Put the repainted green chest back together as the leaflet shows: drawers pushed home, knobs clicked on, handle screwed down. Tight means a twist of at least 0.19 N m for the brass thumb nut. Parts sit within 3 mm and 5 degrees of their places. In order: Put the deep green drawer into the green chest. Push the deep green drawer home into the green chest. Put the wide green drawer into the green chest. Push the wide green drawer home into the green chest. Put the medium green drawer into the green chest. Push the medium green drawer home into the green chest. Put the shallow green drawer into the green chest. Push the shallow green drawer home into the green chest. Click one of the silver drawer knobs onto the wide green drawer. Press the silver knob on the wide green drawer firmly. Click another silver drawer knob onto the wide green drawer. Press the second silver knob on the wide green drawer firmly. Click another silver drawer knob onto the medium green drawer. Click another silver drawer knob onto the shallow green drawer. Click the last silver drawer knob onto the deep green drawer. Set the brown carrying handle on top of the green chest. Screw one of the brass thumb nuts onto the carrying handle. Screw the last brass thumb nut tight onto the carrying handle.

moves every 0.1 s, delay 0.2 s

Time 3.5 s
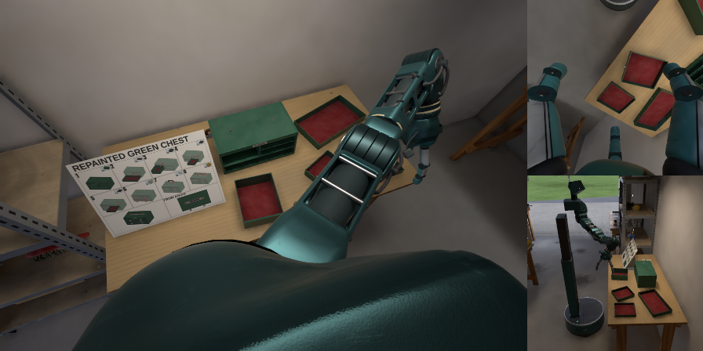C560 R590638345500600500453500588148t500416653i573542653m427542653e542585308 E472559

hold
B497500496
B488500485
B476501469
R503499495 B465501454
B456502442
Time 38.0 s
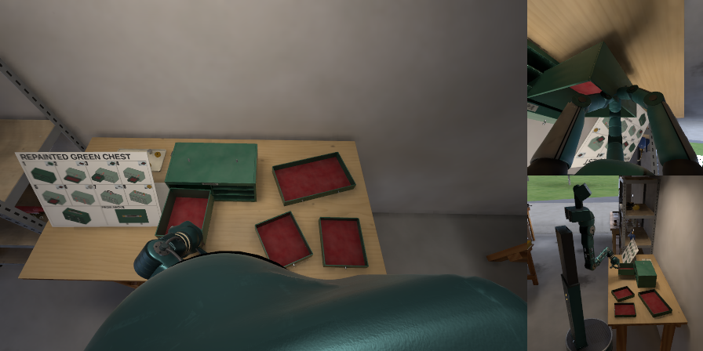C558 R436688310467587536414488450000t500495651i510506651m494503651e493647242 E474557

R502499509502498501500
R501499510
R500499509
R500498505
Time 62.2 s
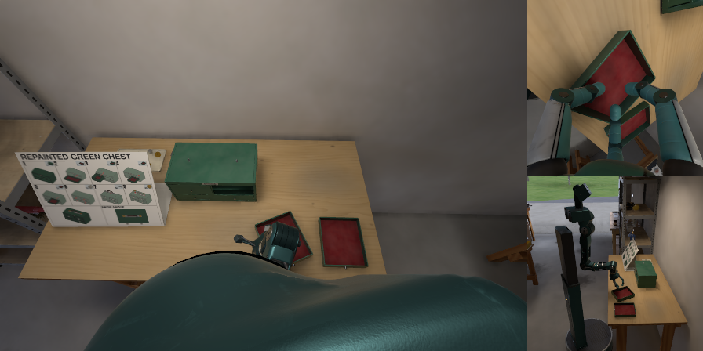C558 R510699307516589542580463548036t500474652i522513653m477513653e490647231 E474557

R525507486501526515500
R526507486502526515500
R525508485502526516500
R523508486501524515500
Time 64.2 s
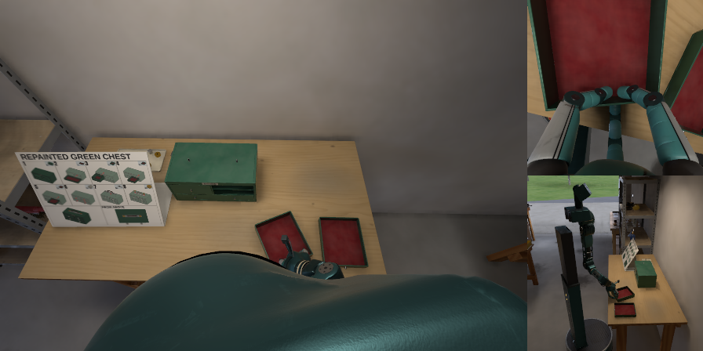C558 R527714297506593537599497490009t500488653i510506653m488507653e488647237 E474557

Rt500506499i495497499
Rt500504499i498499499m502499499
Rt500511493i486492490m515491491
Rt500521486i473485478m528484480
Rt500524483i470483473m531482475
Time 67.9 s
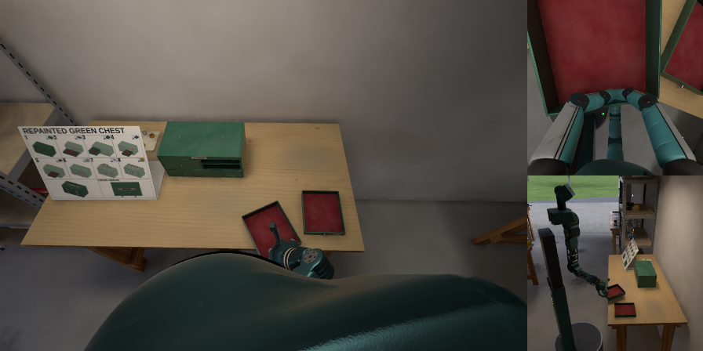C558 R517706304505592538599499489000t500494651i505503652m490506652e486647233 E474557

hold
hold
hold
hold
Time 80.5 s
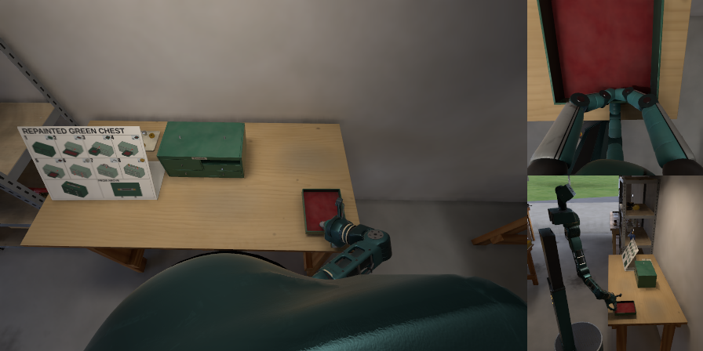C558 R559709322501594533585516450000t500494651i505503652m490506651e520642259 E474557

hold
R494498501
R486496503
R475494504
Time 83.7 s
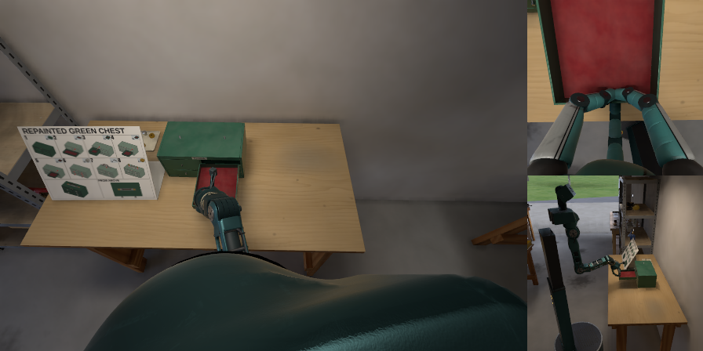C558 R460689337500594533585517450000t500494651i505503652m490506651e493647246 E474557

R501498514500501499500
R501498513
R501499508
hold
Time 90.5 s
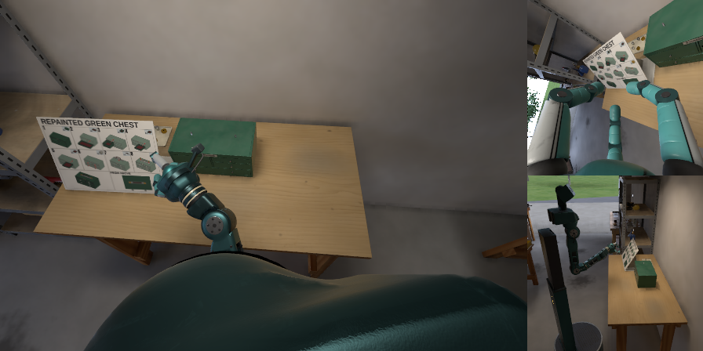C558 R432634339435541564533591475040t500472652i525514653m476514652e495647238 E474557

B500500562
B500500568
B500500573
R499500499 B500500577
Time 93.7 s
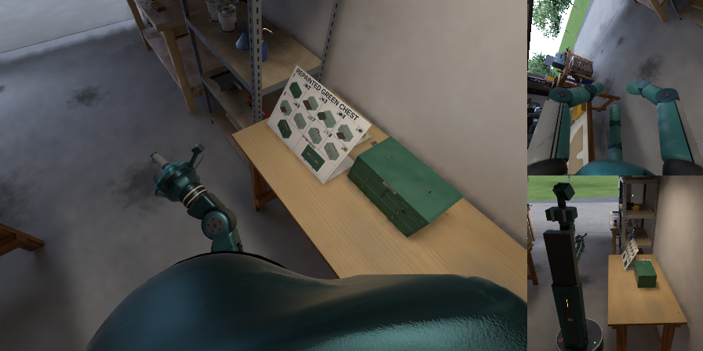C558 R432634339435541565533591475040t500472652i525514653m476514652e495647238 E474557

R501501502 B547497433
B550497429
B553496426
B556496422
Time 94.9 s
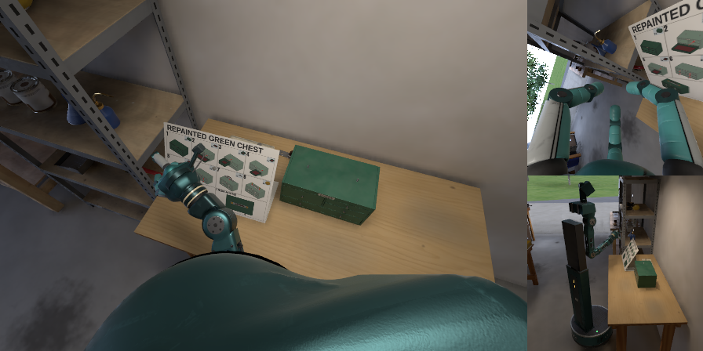C558 R432634339435541564533591475040t500472652i525514653m476514652e496647238 E474557

B559495417
B557495420
B555495423
B553495427
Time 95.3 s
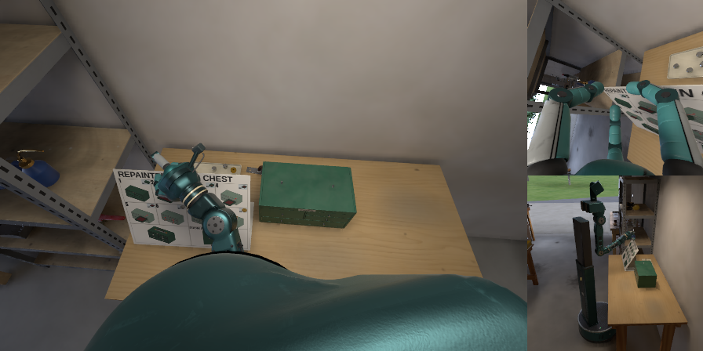C558 R432634339435541564533591475040t500472652i525514653m476514652e497647235 E474557

B551496431
B547496436
B544497439
B540497444
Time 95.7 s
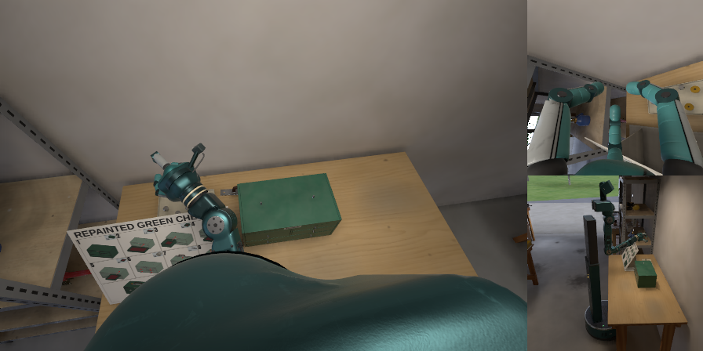C558 R432634339435541564533591475040t500472652i525514653m476514652e496647238 E474557

B536497450
B532498456
R500499498 B528498464
B524498470
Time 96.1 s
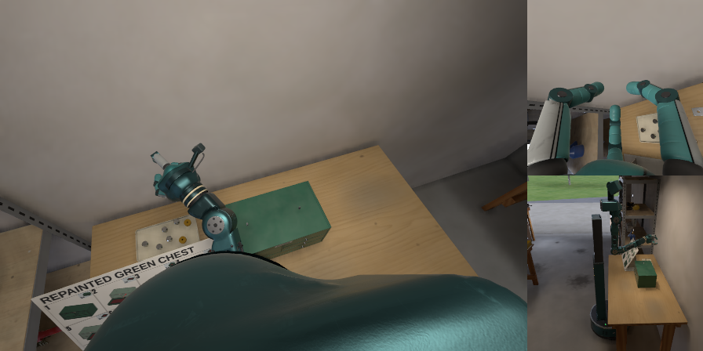C558 R432634339435541564533591475040t500472652i525514653m476514652e495647237 E474557

B519499476
B514499484
R500499498 B509499489
B504499494
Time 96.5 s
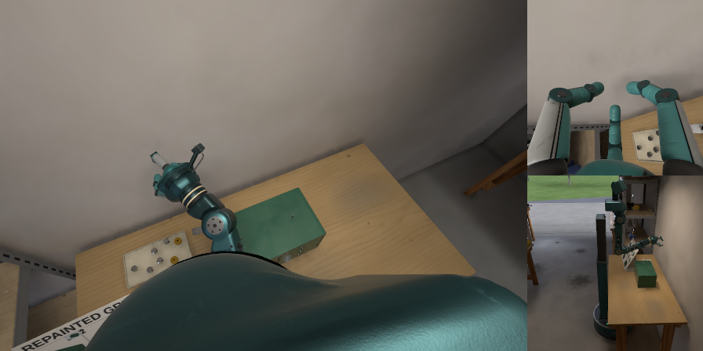C558 R432634338435541564533591475040t500472652i525514653m476514652e495647237 E474557

hold
hold
hold
hold
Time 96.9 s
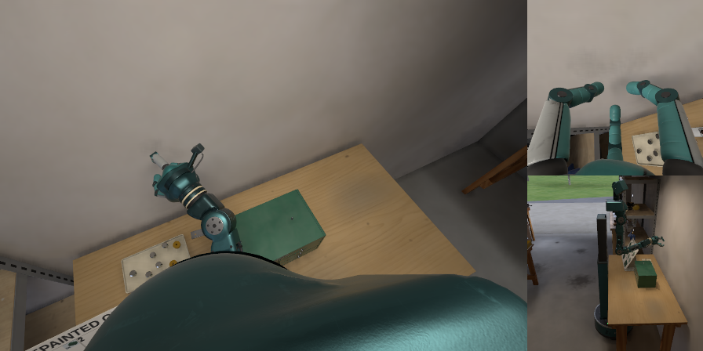C558 R432634339435541564533591475040t500472652i525514653m476514652e495647238 E474557

hold
hold
hold
hold
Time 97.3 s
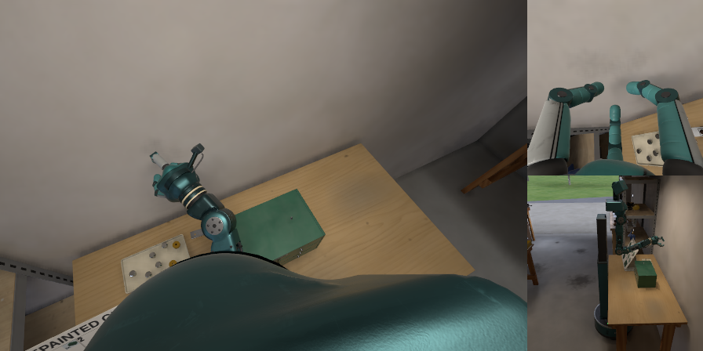C558 R432634339435541564533591475040t500472652i525514653m476514652e495647238 E474557

R487506487499493490500 B500500500
R473513476498487479500
R468517471497484475500
R468517471497484475500
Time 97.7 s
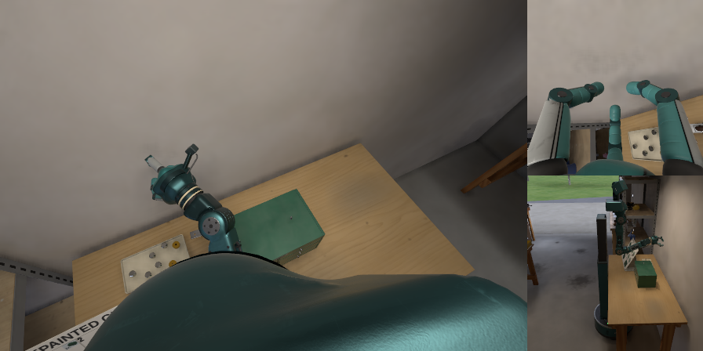C558 R428636335435547560543587477040t500472652i525514653m476514652e495647238 E474557

R468517471497485474500
R468517471496485474500
R469517471496486474500
R470518471497486473500
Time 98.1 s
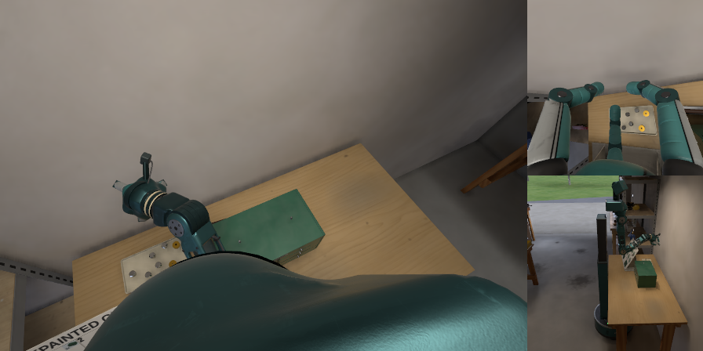C558 R415644322447572544576564487040t500472652i525514653m476514652e491647245 E474557

R470520472497487473500
R470520473496487473500
R471523474494486474500
R472526476493485475500
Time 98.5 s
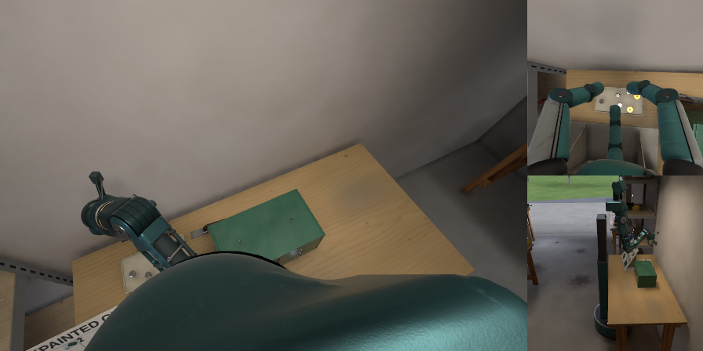C558 R403653310471590533596530502040t500472652i525514653m476514652e479645255 E474557

R475531479492484477500
R478535481490482479500
R484543483487480484500
R489551486484479489500
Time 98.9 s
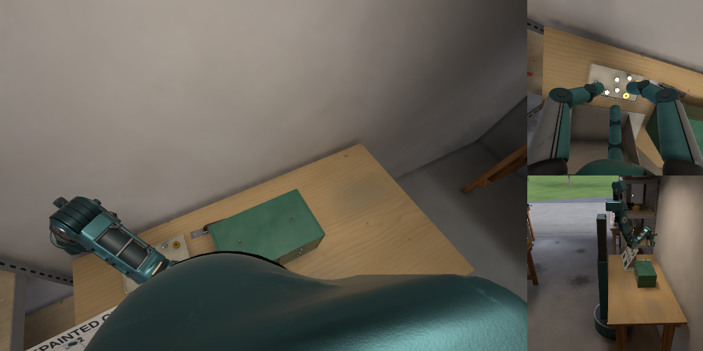C558 R393665300500598520597495523040t500472652i525514653m476514652e462639261 E474557

R495558487482479496500
R499561488481480502500
R503562488484482507500
R506559488488484510500
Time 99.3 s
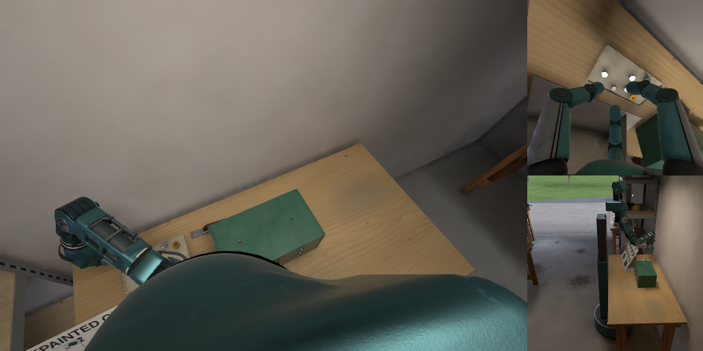C558 R389687293512599499584491553040t500472652i525514653m476514652e453633267 E474557

R505539492493490508500
R503515497
hold
hold
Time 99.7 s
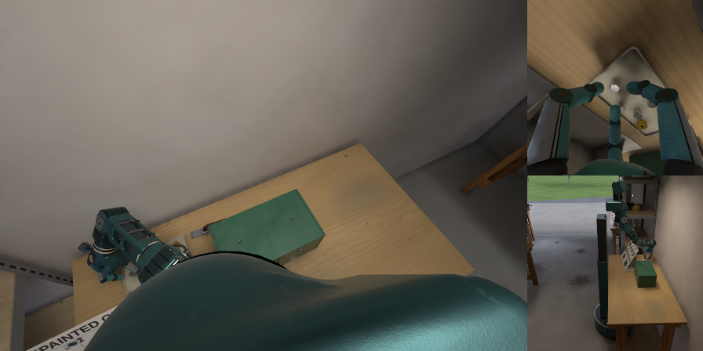C558 R390707288504599486573507568040t500472652i525514653m476514652e452630272 E474557

hold
R500508498500496500500t500504500i495497500m504498500
R500515497500493500500
R499515497500494500500t500504500m504498500
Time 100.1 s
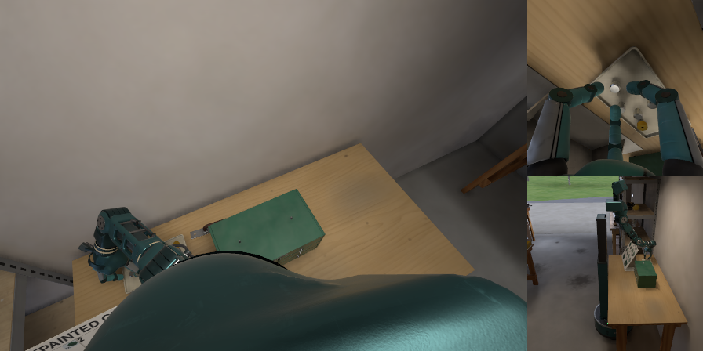C558 R390707288503599486572508569039t500472652i525514653m476514652e452630272 E474557

R500511498500496500500t500504500i495497500m504498500
R500506499t500504500i495497500m504498500
Rt500504500i495497500m504498500
Rt500504500i495497500m504498500
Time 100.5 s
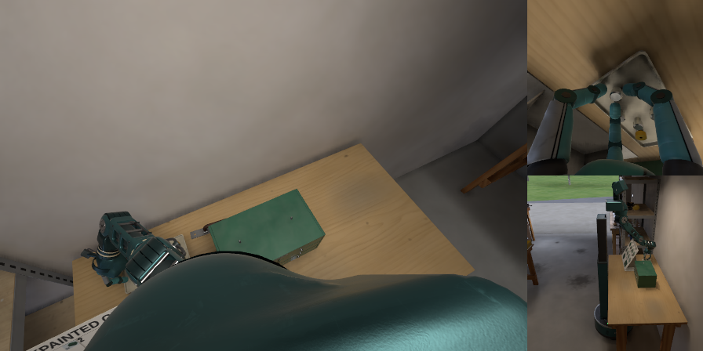C558 R390713287505599486566507574027t500478652i519511653m481511652e447625275 E474557

Rt500504500i495497500m504498500
Rt500504500i495497500m504498500
Rt500501500i498499499m502499499
R500501500t500511494i485491490m515491491
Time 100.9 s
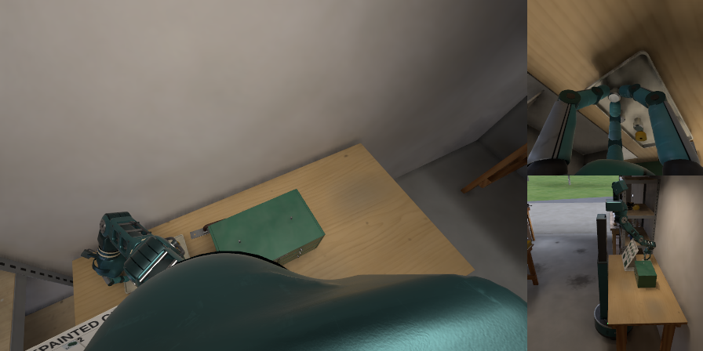C558 R390713287504599486566508574018t500482653i513508654m485509653e446625275 E474557

Rt500521487i473484479m527484480
Rt500528482i466480470m534480472
R500497501i467481472m533481473
R500486504499500502500t500526484
R503476508498499504500i468482473
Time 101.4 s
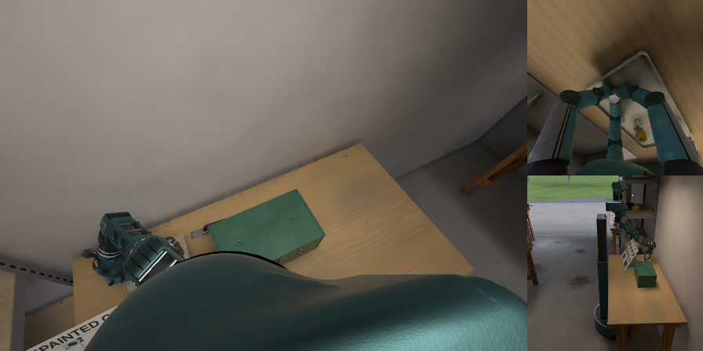C558 R390713287504599486566508574013t500484651i511506651m486508651e446625275 E474557

R510478518494497513500
R518486528490496523500
R525491535491496529500
R529492539495497530500
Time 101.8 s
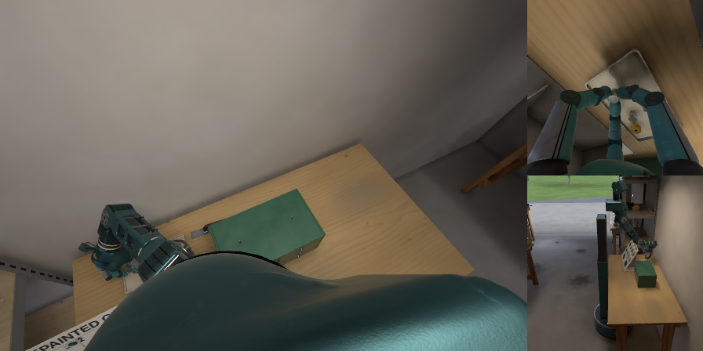C558 R392705293492598480563520575013t500484651i511506651m486508651e456630278 E474557

R534491542502498529500
R539489544508499528500
R543486544516500522500
R546481543522500516500
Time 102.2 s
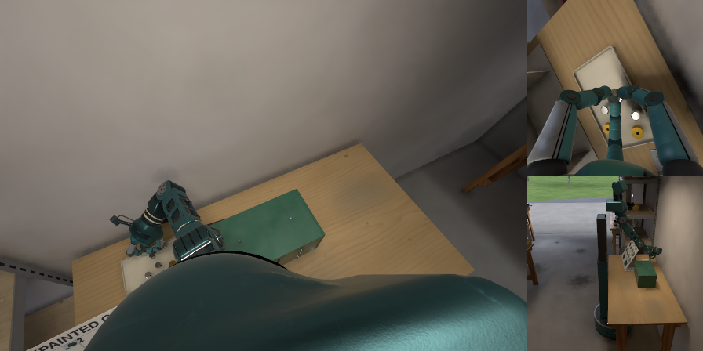C558 R402701306457587475547545576013t500484651i511506651m486508651e467631284 E474557

R547478538527502511500
R546476534529504508500
R543475529530506507500
R541474527530508507500
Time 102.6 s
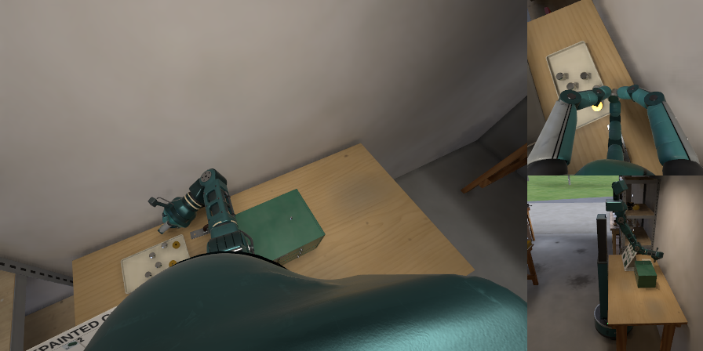C558 R420693325435576499536533587013t500484651i511506651m486508651e482637281 E474557

R541473525529509507500
R542472524529509507500
R542472523530509507500
R542472523530509506500
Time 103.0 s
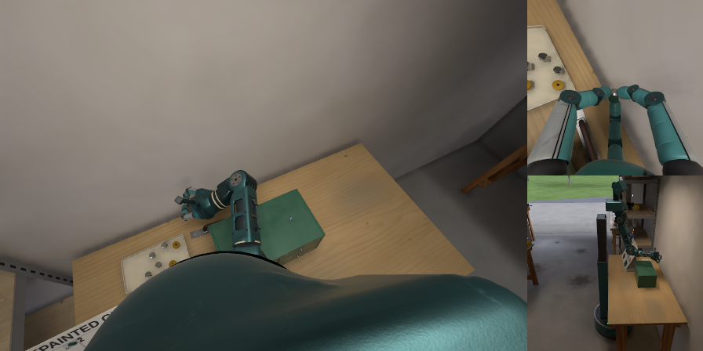C558 R441680340429557540545494589013t500484651i511506651m486508651e494644265 E474557

R542472523529509506500
R539473522527509506500
R524483514517506504500
R508494505507502501500
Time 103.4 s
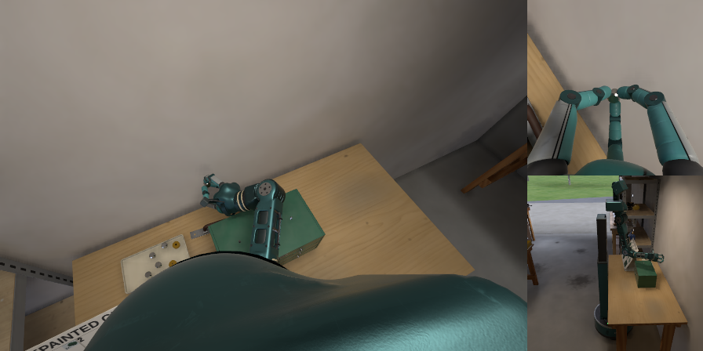C558 R456669349431531565556467576013t500484651i511506651m486508651e497646260 E474557

hold
R499501500500501500500
hold
hold
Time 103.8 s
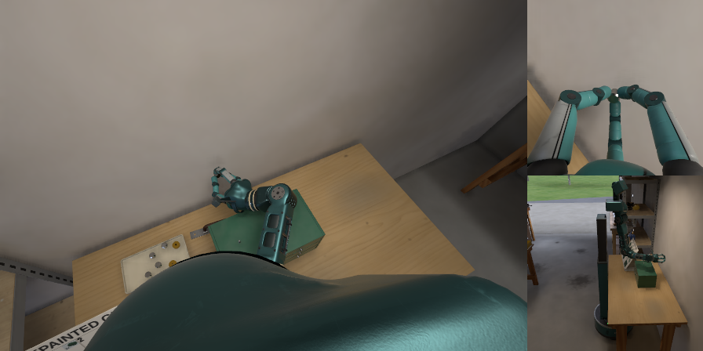C558 R463664353433518572561457567013t500484651i511506651m486508651e498646258 E474557

Ri469482474m532480473
Rm532480473
Rm532480473
Rm532480473
Rm532480473
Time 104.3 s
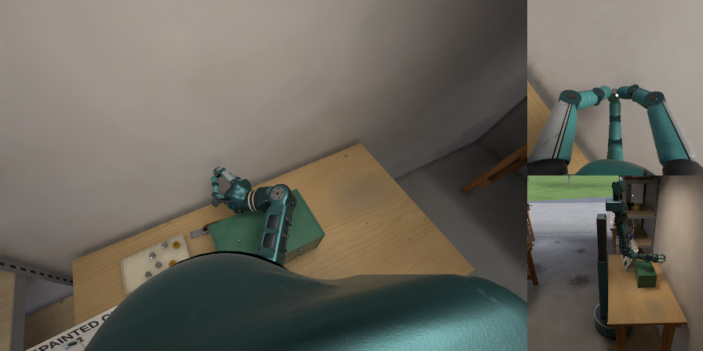C558 R463664353434518573561458567013t500484651i511506651m486508651e498646258 E474557

Rm532480473
Rm532480473
Rm532480473
Rm532480473 B496500500
R499500500m532480473 B484500500
Rm532480473 B468500499
Rm532479473 B455500498
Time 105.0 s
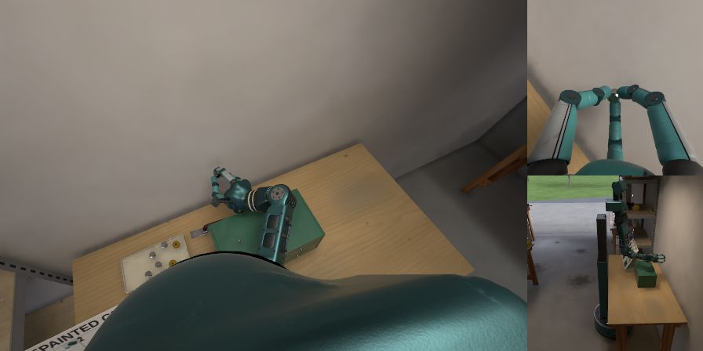C558 R463665352434518573561458567013t500484651i511506651m486508651e498646258 E474557

Rm532479473 B449500498
Rm532479473 B452500498
Rm532479473 B462500498
Rt499526483m532479473 B478500499
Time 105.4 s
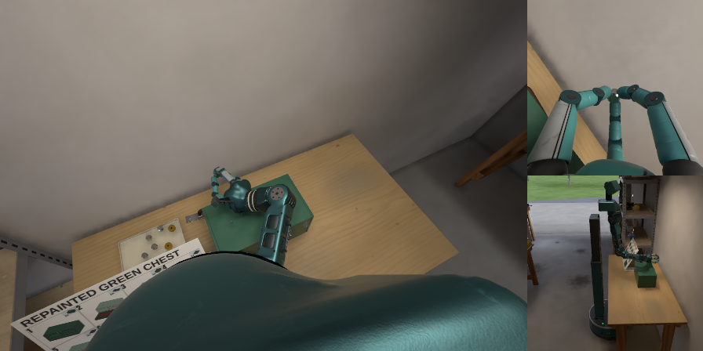C558 R462664353434518573561458567013t500484651i511506651m486508651e496646261 E474557

Rm532479473 B489500500
Rm532479473 B487500501
Rm532479473 B479500501
Rt499526484m532479473 B479500500
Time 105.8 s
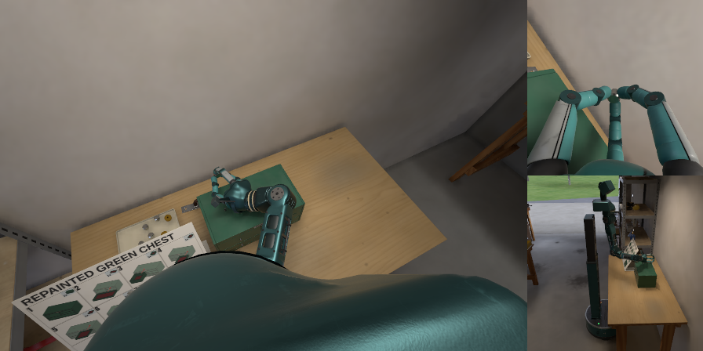C558 R462664353434518573561458567013t500484651i511506651m486508651e497646258 E474557

Rt499526484m532479473
Rt499526484m532479473
Rt499526484m532479473
Rt499526484m532479473
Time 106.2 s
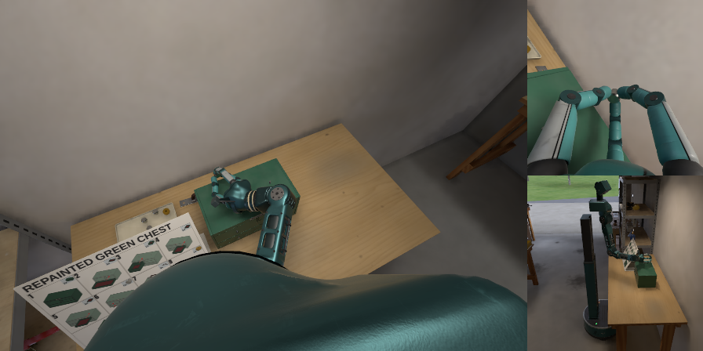C557 R462663354434517573562457566013t500484651i511506651m486508651e496646262 E474557

Rt499526484m532479473
Rt499526484m532479473
Rt499526484i469483475m532479473
Rt499526484i469483475m532479473
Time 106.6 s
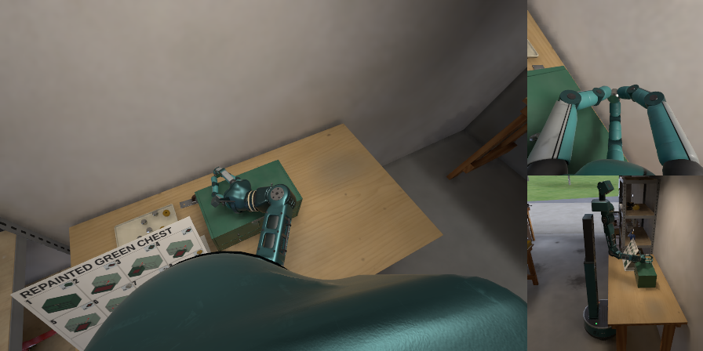C558 R463665352434519573561458567013t500484651i511506651m486508651e499646256 E474557

Rt499526484i469483475m532479473
Rt499526484i469483475m532479473
Rt499526484i469483475m532479473
R507501485501501500500t499526484i469483475m532479473
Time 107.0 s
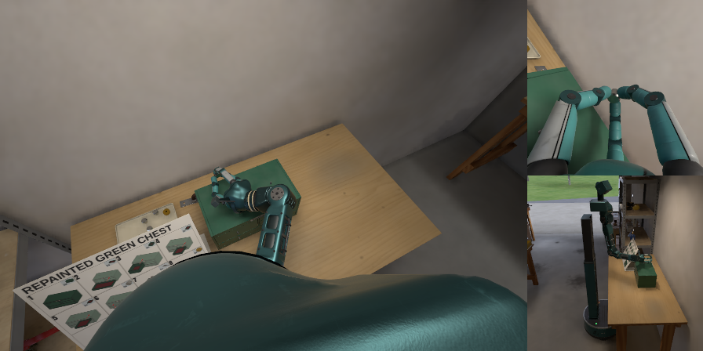C558 R462664352434518573561458567013t500484651i511506651m486508651e498646258 E474557

R518503461502504500500t499526484i469483475m532479473
R524506445503506499500t499526484i469483475m532479473
R525507442503506499500t499526484i469483475m532479473
R524509444503506499500t499526484i469483475m532479473
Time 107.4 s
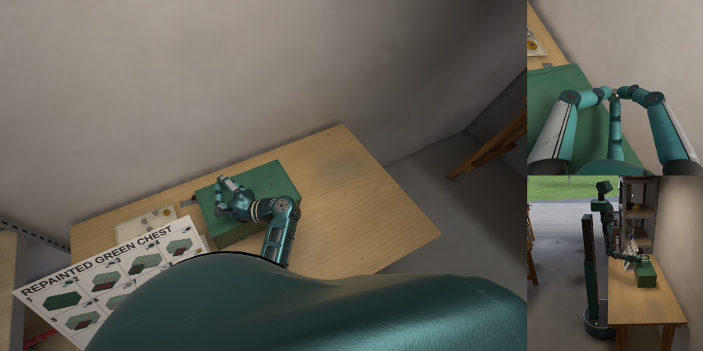C558 R468666340437517576564456563013t500484651i511506651m486508651e495647244 E474557

R524513447502506498500t499526484i469483475m532479473
R522521450502507498500t499526484i469483475m532479473
R520531454502508499500t499526484i469483475m532479473
R514543465502508499500t499526484i469483475m532478473
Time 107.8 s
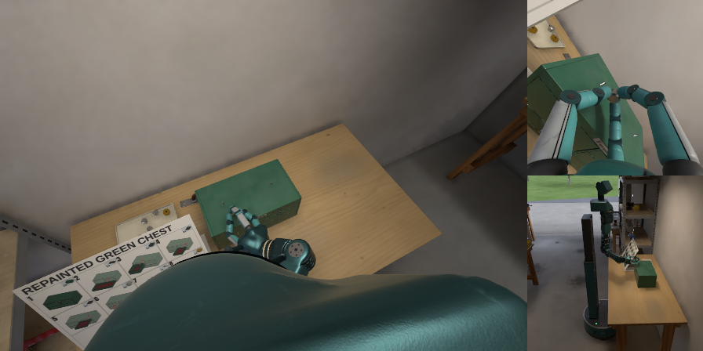C558 R478670320444516581568453556013t500484651i511506651m486508651e487646230 E474557

R507553478501507499500t499526484i469483475m532478473
R503560490500506499500t499526484i469483475m532478473
R501562498499505499500t499526484i469483475m532478473
R498551503499504499500t499526484i469483475m532478473
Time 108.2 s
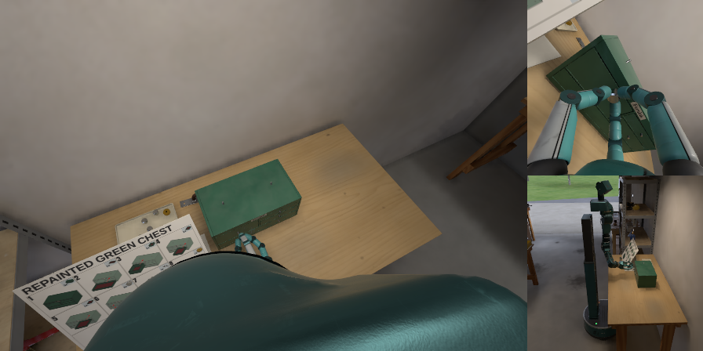C558 R483689307453514587573451547013t500484651i511506651m486508651e477644227 E474557

R496534508t499526483i469483475m532478472
R496518507498501499500t499526483i469483475m532478472
R498507503t499526483i469483475m532478472
Rt499526483i469483475m532478472
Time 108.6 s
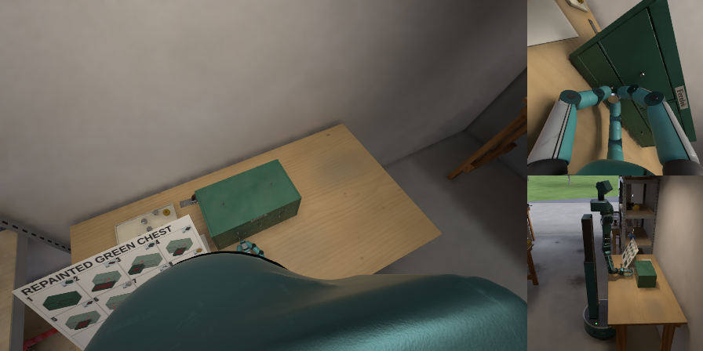C558 R482708309457514589575450544013t500484651i511506651m486508651e483646232 E474557

Rt499526483i469483475m532478472
Rt499526484i469483475m532478472
Rt499526484i469483475m532478472
Rt499526483i469483475m532478472
Rt499526483i469483475m532478472
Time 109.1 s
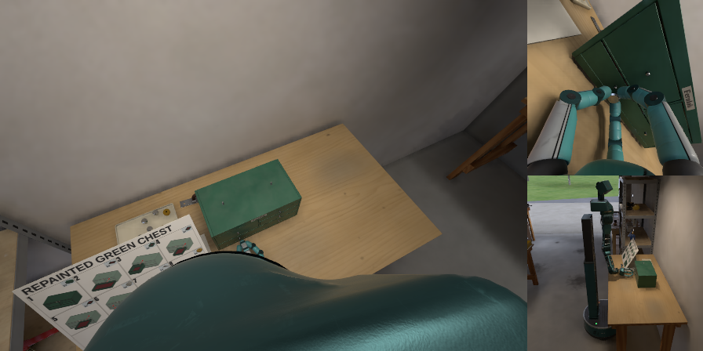C558 R482709309457515589575451544013t500484651i511506651m486508651e484646232 E474557

R499500500501501500500t499526484i469483476m532478472
R497500501503501501500t499526484i469483476m532478472
R496499502504501502500t499526484i469483476m532478472
R496499505503501502500t499526484i469483476m532478472
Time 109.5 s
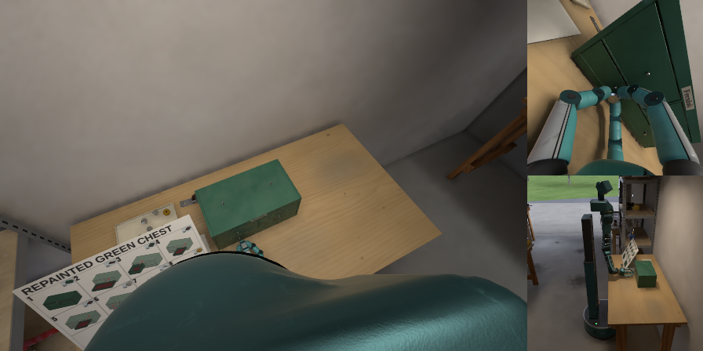C558 R482709309458515590575450543013t500484651i511506651m486508651e484646232 E474557

R496500506t499526484i469483476m532478472
R497501506t499526484i469483476m532478472
R497501507t499526484i469483476m531478473
R497501508t499526484i469483476m531478473
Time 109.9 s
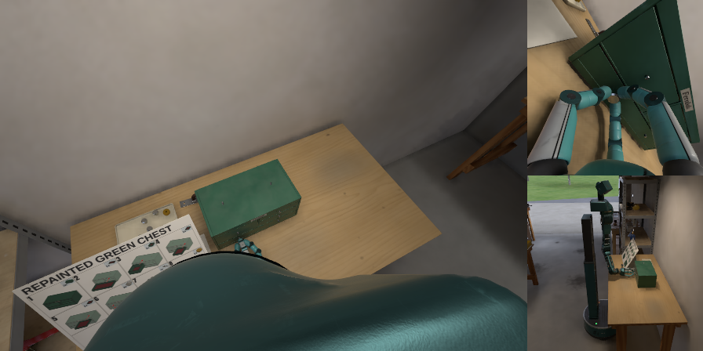C558 R480708311459510590577451541013t500484651i511506651m486508651e485647233 E474557

R496502508t499526484i469483476m531478474
R497502508i468481472
R498502507
R500502503
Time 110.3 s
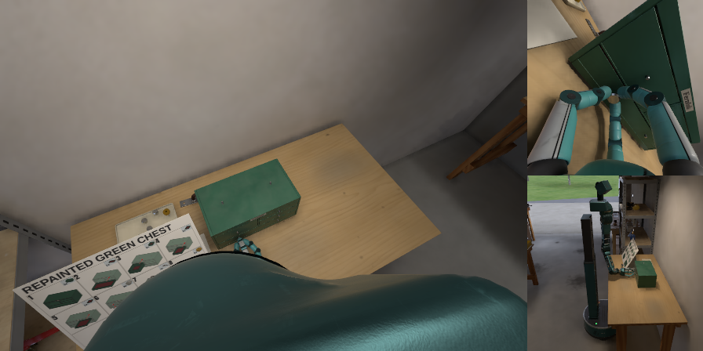C558 R479708312459510590577451541013t500484651i511506651m487508651e485647234 E474557

R501502499
R501501498
hold
hold
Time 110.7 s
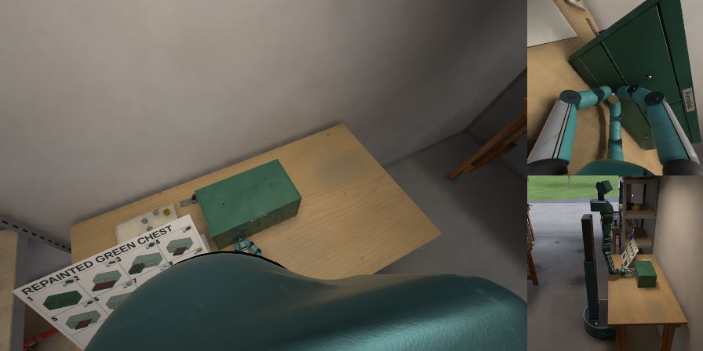C558 R481709310459510590577450541013t500484651i511506651m486508651e486647232 E474557

hold
R500500500
hold
R500500500
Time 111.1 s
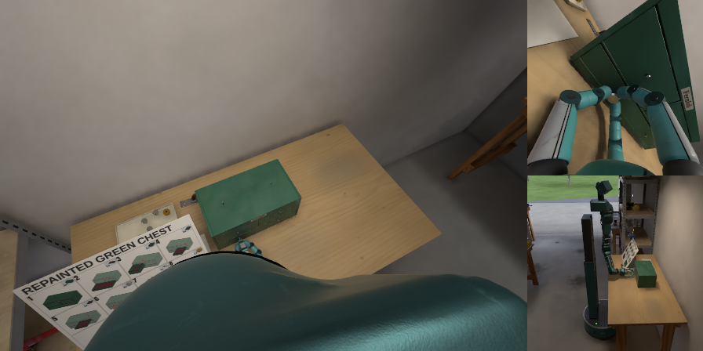C558 R480709310458510590577450541013t500484651i511506651m486508651e485647233 E474557

R502499497
R504498494
R503498495
hold
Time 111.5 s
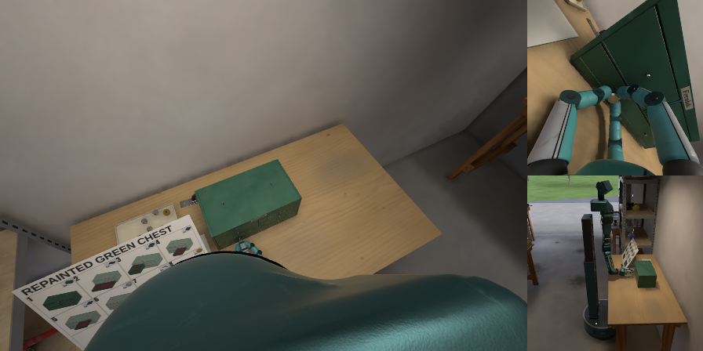C558 R481708309458511590577450541013t500484651i511506651m486508651e484647233 E474557

hold
hold
R498500502
R497499503501499500500
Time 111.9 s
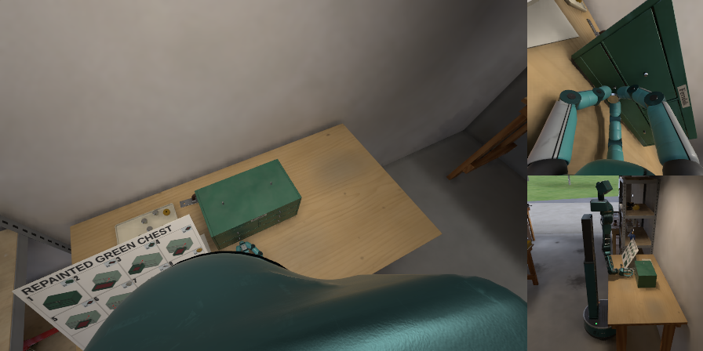C558 R482708308459511590577450541013t500484651i511506651m486508651e484646233 E474557

R497499505
R497499507
R497500506
R498501505
